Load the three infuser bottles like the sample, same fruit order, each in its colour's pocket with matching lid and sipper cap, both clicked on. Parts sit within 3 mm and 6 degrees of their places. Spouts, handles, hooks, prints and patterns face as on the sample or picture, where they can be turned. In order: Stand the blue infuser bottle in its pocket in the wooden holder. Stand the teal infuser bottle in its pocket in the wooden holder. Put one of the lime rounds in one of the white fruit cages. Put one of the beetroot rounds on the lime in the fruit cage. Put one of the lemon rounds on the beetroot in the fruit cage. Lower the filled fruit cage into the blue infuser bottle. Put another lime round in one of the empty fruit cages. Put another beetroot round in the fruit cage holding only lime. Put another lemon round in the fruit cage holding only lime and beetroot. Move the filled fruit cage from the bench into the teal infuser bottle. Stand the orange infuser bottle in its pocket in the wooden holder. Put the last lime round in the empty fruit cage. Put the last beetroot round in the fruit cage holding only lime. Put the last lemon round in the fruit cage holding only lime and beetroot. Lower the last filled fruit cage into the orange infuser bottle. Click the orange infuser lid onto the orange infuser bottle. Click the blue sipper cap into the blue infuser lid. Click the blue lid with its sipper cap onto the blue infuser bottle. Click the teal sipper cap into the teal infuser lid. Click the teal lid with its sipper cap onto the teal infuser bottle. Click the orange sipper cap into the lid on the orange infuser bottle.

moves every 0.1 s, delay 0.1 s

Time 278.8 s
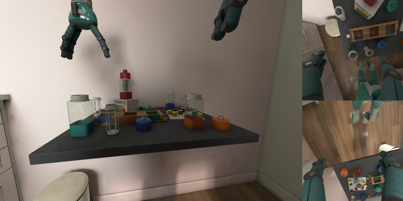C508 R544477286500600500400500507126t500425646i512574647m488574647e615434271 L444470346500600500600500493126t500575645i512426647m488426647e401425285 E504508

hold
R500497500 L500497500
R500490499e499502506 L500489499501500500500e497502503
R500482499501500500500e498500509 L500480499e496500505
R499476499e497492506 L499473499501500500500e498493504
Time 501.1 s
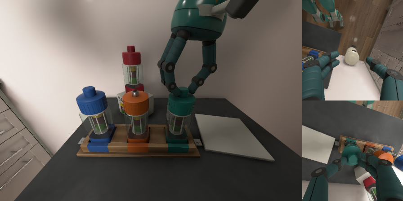C530 R520520299492599494404490475028t500477645i512521646m488521646e599462304 L417508264500600491403498477065t500541645i512460647m488460647e377455205 E478530

Rt500504500
Rt500504500i500495500m500495500
Rt500504500i500495500m500495500
Rt500499500i500499500m500495500
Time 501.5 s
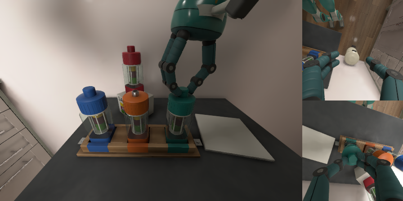C530 R520520299492599494404490475020t500481645i512517647m488516647e599462304 L417508264500600491403498477065t500541645i512460647m488460647e377455205 E478530

Rt500499500i500501499m500495500
Rm500495500
Rm500495500
Rt500504499i500497499m500498499
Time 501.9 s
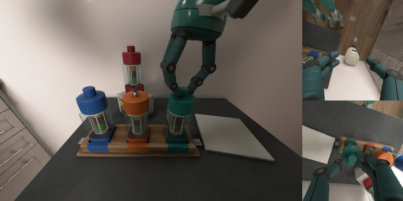C530 R520520299492599494404490475018t500480646i512517646m488512647e599462304 L417508264500600491403498477065t500541645i512460647m488460647e377455205 E478530

Rt500506498i500495499m500498498
hold
Rt500506498i500495499m500497498
Rt500506498m500495498
Rt500507498i500494498
R500499500
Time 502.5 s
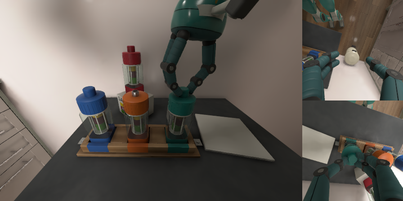C530 R520520299492599494404490475015t500481645i512516646m488511646e599462304 L417508264500600491403498477065t500541645i512460647m488460647e377455205 E478530

R500497500
R500496500
R500497500
hold
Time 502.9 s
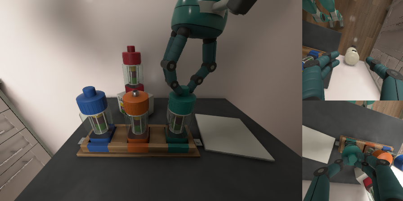C530 R520519299492599494404490475015t500482645i512516646m488510646e599462304 L417508264500600491403498477065t500541645i512460647m488460647e377455205 E478530

R500499500
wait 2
R500501501497499503500
R499501503495498505500
R500501502496498503500
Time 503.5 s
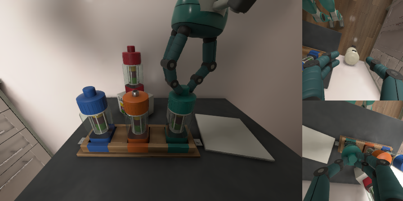C530 R520519299490599492404488475015t500482645i512516646m488510646e600462304 L417508264500600491403498477065t500541645i512460647m488460647e377455205 E478530

R500501501
R499502500
Rt500505498i500495498m500497499
Rt500502500i500498500m500499500
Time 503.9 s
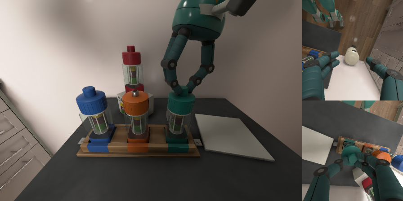C530 R520520300488599489405485474015t500482645i512516646m488510646e601463303 L417508264500600491403498477065t500541645i512460647m488460647e377455205 E478530

R500499500t500499500i500501500m500501500
Rt500498500i500502500m500502500
Rt500496500i500503500m500503500
Rt500496500i500504500m500505500
Rt500495500i500504500m500510500
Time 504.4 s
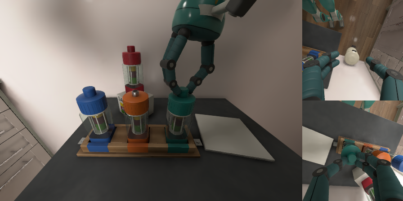C530 R520520300488599489405485474020t500479645i512519647m488513646e601463304 L417508264500600491403498477065t500541645i512460647m488460647e377455205 E478530

Rt500498500
Ri500502500
hold
R500495500m500502500
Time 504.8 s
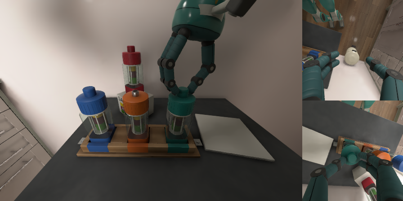C530 R520520300488599489405485474029t500476645i512522647m488522646e601463304 L417508264500600491403498477065t500541645i512460647m488460647e377455205 E478530

R501488500
R502477503
R503470507501500499500
R509481520502500498500
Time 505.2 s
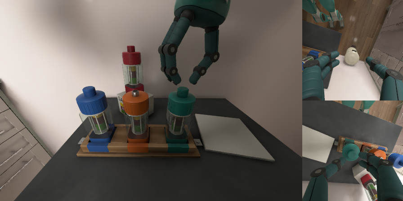C530 R521513301488599489405485474030t500476645i512522647m488523646e602460303 L417508264500600491403498477065t500541645i512460647m488460647e377455205 E478530

R516501534502499498500e508495495
R520519540502499497500e508504496
R519527539502499497500e506510498
R518532537502499498500
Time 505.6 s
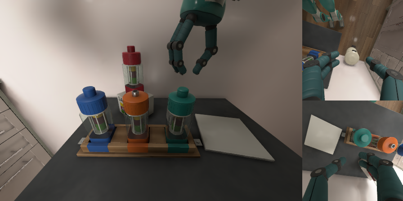C530 R528515315491599492404489472030t500476645i512522647m488523646e604458302 L417508264500600491403498477065t500541645i512460647m488460647e377455205 E478530

R518533538503500498500
R518532537503500497500
R517532537503499497500
R518533537503499497500
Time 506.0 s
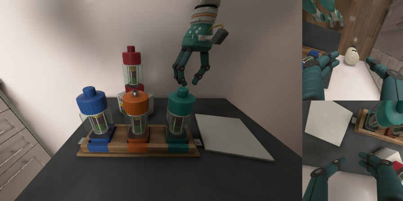C530 R535529331495600494404493471030t500476645i512522647m488523646e605464302 L417508264500600491403498477065t500541645i512460647m488460647e377455205 E478530

R518532537503499498500
R517532535503500498500
R516531533503500498500
R512527526502499498500
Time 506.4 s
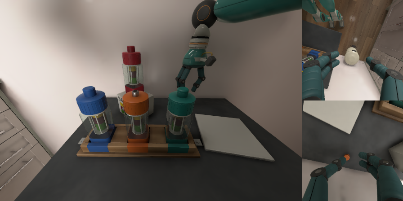C530 R543543347498600498404498470030t500476645i512522647m488523646e602471303 L417508264500600491403498477065t500541645i512460647m488460647e377455205 E478530

R508522518502499498500
R504515509
R502510503
R500505500
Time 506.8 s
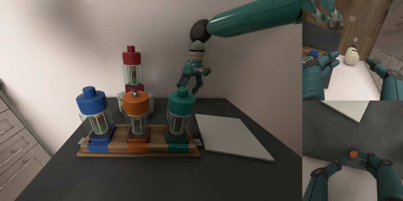C530 R547551354500600500405500469030t500476645i512522647m488523646e599476304 L417508264500600491403498477065t500541645i512460647m488460647e377455205 E478530

R500502500
hold
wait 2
R500504500
R499509500e498501501
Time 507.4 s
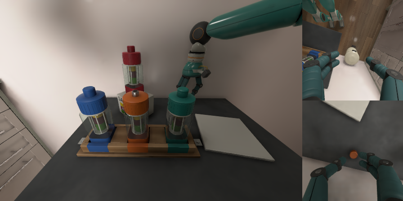C530 R547552354500600500405500469030t500476645i512522647m488523646e599477304 L417508264500600491403498477065t500541645i512460647m488460647e377455205 E478530

R499513499
R499514500t500504500i500495500m500496500
R501513500t500505500
R500508500t500505500i500495500m500495500
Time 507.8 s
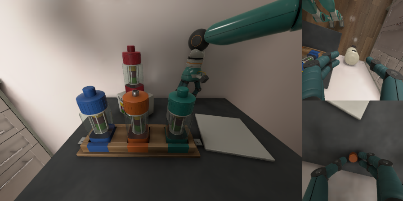C530 R547558354500600500405500470027t500477645i512521647m488522646e598479305 L417508264500600491403498477065t500541645i512460647m488460647e377455205 E478530

R500503500t500505500i500495500m500495500
R500501500t500505500i500495500m500495500
Rt500505500i500495500m500495500
Rt500499500i500499500m500498500
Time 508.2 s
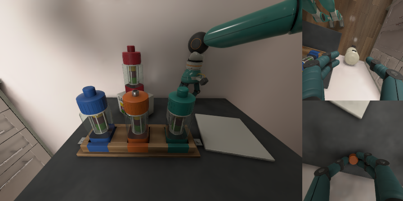C530 R547559354500600500405500470017t500482646i512516647m488517647e598480305 L417508264500600491403498477065t500541645i512460647m488460647e377455205 E478530

Rt500504498i500496498m500498499
Rt500509496i500493497m500495498
Rt500513495i500491496m500493497
Rt500511496i500492497
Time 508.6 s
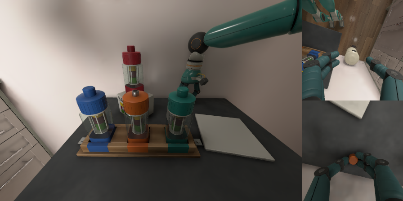C530 R547559354500600500405500470015t500483645i512515647m488516646e598480305 L417508264500600491403498477065t500541645i512460647m488460647e377455205 E478530

R499499500m500493497
R498495498
R496488495
R489480488
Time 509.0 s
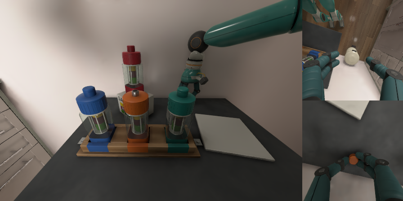C530 R546558353500600500405500470015t500484645i512515646m488515646e598480305 L417508264500600491403498477065t500541645i512460647m488460647e377455205 E478530

R481474480
R475471473
R471470468
R469470466e493486504
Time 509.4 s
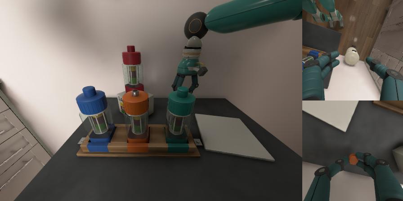C530 R537546344500600500405501469015t500484645i512515646m488515646e599475305 L417508264500600491403498477065t500541645i512460647m488460647e377455205 E478530

R468471466e489486505
R468471466
R468471466
R469472466
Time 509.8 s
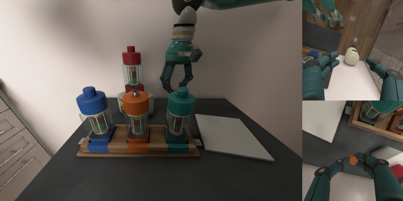C530 R523534329501600500405501470015t500484645i512515646m488515646e594469307 L417508264500600491403498477065t500541645i512460647m488460647e377455205 E478530

R469471466
R469471466
R468471466
R468473467
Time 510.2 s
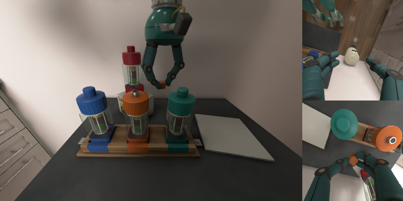C530 R509521314501600500405501469015t500484645i512515646m488515646e585465310 L417508264500600491403498477065t500541645i512460647m488460647e377455205 E478530

R470475468e469486505
R476484473e474489503
R482494480
R490502489
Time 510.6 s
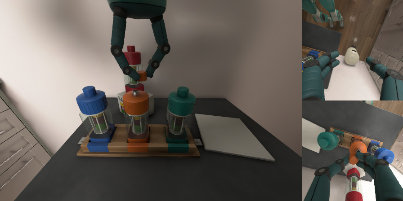C530 R498512301501600500405501469015t500484645i512515646m488515646e571460312 L417508264500600491403498477065t500541645i512460647m488460647e377455206 E478530

R497507497499500501500
R500506500
hold
hold
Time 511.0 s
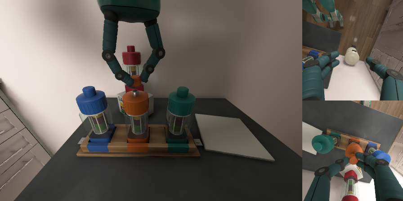C530 R496514300500600499405500469015t500484645i512515646m488515646e569461312 L417508264500600491403498477065t500541645i512460647m488460647e377455205 E478530

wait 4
R499503499
R498506499
R499509499
R500509500
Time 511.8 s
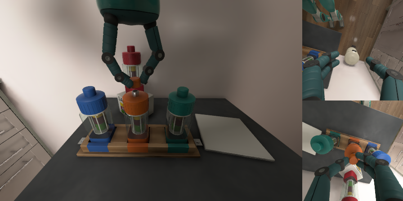C530 R495515299500600499405500469015t500484645i512515646m488515646e568462312 L417508264500600491403498477065t500541645i512460647m488460647e377455205 E478530

R500509500
R499507500
hold
R500501500
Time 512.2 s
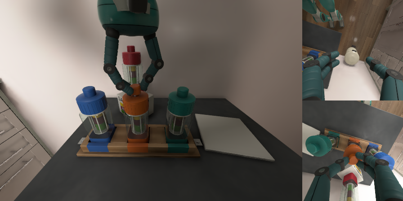C530 R495519299500600499405500469015t500484645i512515646m488515646e568464312 L417508264500600491403498477065t500541645i512460647m488460647e377455205 E478530

hold
hold
R500501500t500508497i500494498m500495498
Rt500503499i500498499m500498499
R500501500t500499500i500501500m500501500
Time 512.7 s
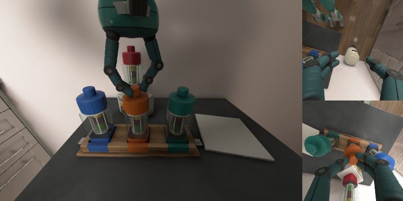C530 R495520299500600499405500469015t500484645i512515647m488516646e568464312 L417508264500600491403498477065t500541645i512460647m488460647e377455205 E478530

Rt500498500i500502500m500502500
Rt500497500i500503500m500503500
Rt500496500i500503500m500504500
Rt500497500i500503500m500503500
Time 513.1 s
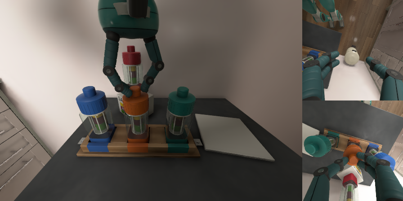C530 R495520299500600499405500469020t500481645i512518647m488518646e568465312 L417508264500600491403498477065t500541645i512460647m488460647e377455205 E478530

R500499500i500503500
R500496500t500499500
R500494500t500505500i500495500m500496500
R501492501i500495500
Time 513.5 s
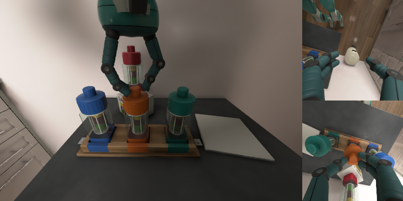C530 R495519299500600499405500469025t500478645i512521647m488521646e568464312 L417508264500600491403498477065t500541645i512460647m488460647e377455205 E478530

R502491501i500495500
R501492501t500505500i500494500m500496500
R500495500t500504500i500495500m500496500
Rt500504500i500495500m500496500
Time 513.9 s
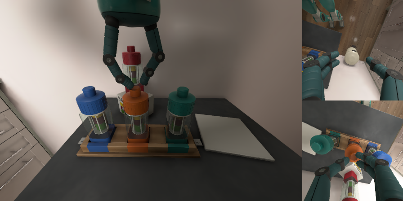C530 R496515299500600499405500469013t500485645i512514647m488516646e569462312 L417508264500600491403498477065t500541645i512460647m488460647e377455205 E478530

Rt500505500i500494499m500496500
R500502500i500494500m500496500
R500505500t500504500i500495500m500496500
R500508500t500505500i500495500m500496500
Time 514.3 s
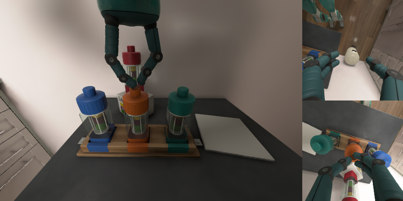C530 R496516299500600499405500469003t500490645i512508647m488511646e569462312 L417508264500600491403498477065t500541645i512460647m488460647e377455205 E478530

R500509500i500497500m500496500
R501512500t500503500m500496500
R502513501t500499500
R502515501m500496501
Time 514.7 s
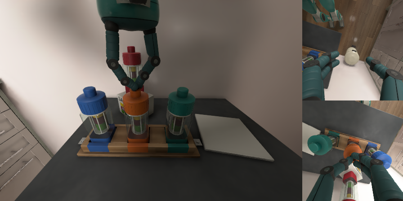C530 R495517300499600500405499469000t500492646i512505646m488508646e569463313 L417508264500600492403498477065t500541645i512460647m488460647e377455206 E478530

R502514501t500504498i500498499m500498499
R503510501t500507498i500497499m500498499
R503506501i500498499m500498499
R502500501
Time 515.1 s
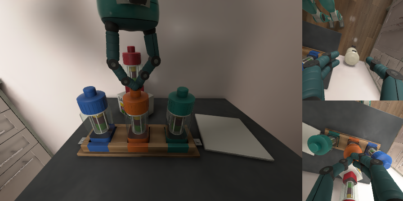C530 R495517300500600500405499469000t500493645i512503645m488507645e568464313 L417508264500600491403498477065t500541645i512460647m488460647e377456206 E478530

R501497500t500503499i500499500m500499500
R500496500t500495500i500506501m500506501
R500496500t500486501i500514501m500512501
R500498500t500483501i500516501m500515501
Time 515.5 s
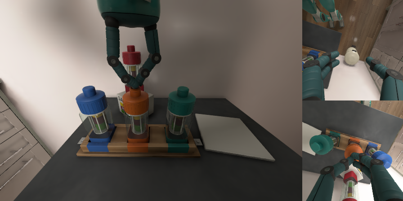C530 R496516299500600499405500469000t500493645i512506646m488508646e569463312 L417507264500600492403498477065t500541645i512460647m488460647e377455205 E478530

R500499500i500513501
R500500500
R500501500i500503500
R500502500
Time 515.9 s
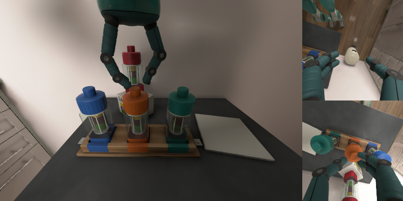C530 R496515299500600499405500469026t500478646i512520647m488521646e569463312 L417508264500600492403498477065t500541645i512460647m488460647e377455205 E478530

R500504500
R500506500
R500509500
R500511500
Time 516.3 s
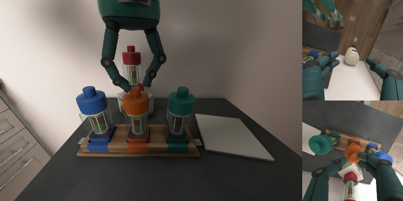C530 R496517299500600499405500469027t500477646i512521647m488522646e569463312 L417508264500600491403498477065t500541645i512460647m488460647e377455205 E478530

R499510499t500506500i500494500m500495500
R499507500
R500503500t500506500
Rt500506500i500494500m500495500
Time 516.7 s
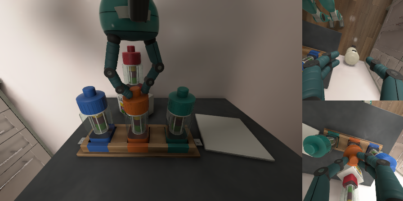C530 R495521299500600499405500469019t500482646i512517647m488518647e568466312 L417508264500600491403498477065t500541645i512460647m488460647e377455205 E478530

Rt500501500i500499500m500495500
Rt500503499i500497499m500499500
R500500500t500507497i500494497m500496498
R500498500t500511495i500491496m500494497
R500496500t500512495m500492497
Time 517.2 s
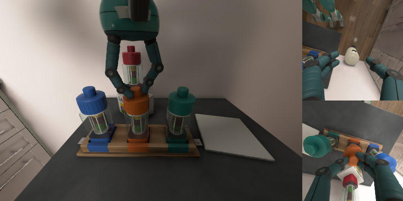C530 R496521299500600499405500470016t500483646i512515647m488516647e569466312 L417508264500600491403498477065t500541645i512460647m488460647e377455205 E478530

R500495500i500491497
hold
hold
R500499501
hold
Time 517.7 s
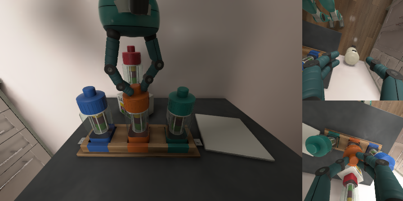C530 R496519299500600499405500469014t500484645i512515647m488516646e569465312 L417508264500600491403498477065t500541645i512460647m488460647e377455205 E478530

hold
hold
hold
R499501499499501502500
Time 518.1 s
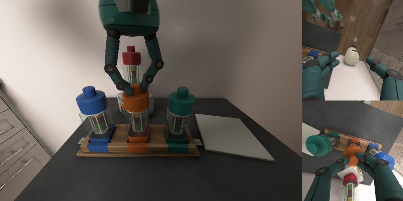C530 R496519299500600499405500469014t500484645i512515647m488516646e569465312 L417508264500600491403498477065t500541645i512460647m488460647e377455205 E478530

R499502499498502503500
R499503500
R499504500
R499504500
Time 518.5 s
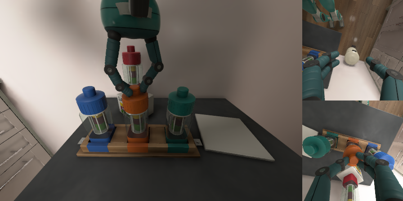C530 R495520299497600498404497471014t500485645i512515647m488516646e570466312 L417508264500600491403498477065t500541645i512460647m488460647e377455205 E478530

R500503500t500508497i500493498m500494498
Rt500503499i500497499m500498499
R500501500t500499500i500501500m500501500
Rt500498500i500502500m500502500
Rt500496500i500503500m500503500
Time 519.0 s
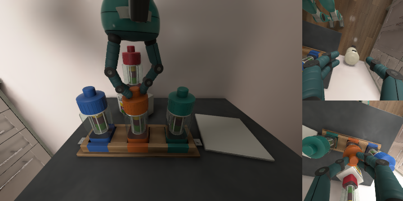C530 R495521299498600498404497471016t500484645i512517647m488517647e570466312 L417508264500600491403498477065t500541645i512460647m488460647e377455205 E478530

Rt500495500i500504500m500504500
Rt500493500i500506499m500505500
Rt500493501
Rt500493501i500503500
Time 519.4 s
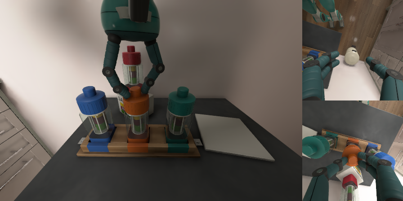C530 R495521299497600498404497471026t500479645i512521647m488521647e570466312 L417508264500600491403498477065t500541645i512460647m488460647e377455205 E478530

Rt500494501
hold
hold
hold
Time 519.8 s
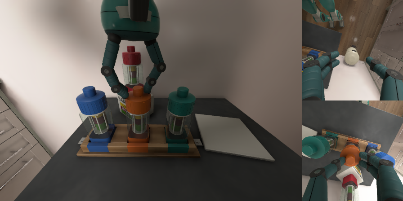C530 R495521299497600498404497471032t500474645i512523647m488523647e570466312 L417508264500600491403498477065t500541645i512460647m488460647e377455205 E478530

Rt500496501i500498500m500498500
Rt500499501i500494500m500495500
Rt500499500
Ri500494500m500495500
Rt500502500i500498499m500499500
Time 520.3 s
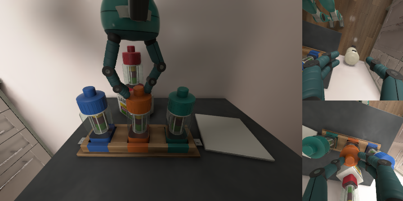C530 R495521299497600498404497471030t500473645i512520647m488520647e570466312 L417508264500600491403498477065t500541645i512460647m488460647e377455205 E478530

R501501500t500506499i500496498m500497499
Rt500507499i500496498
hold
hold
